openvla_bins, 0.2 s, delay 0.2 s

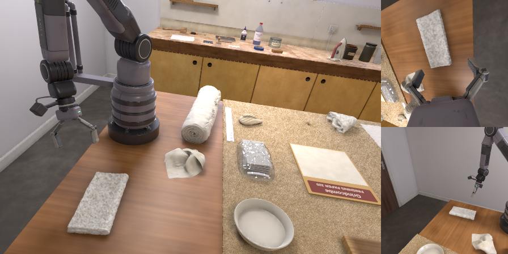R -305 49 675, 14 96 25, -99 13 8, 92. Camera 567, 11 -85 -52

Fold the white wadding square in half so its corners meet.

done
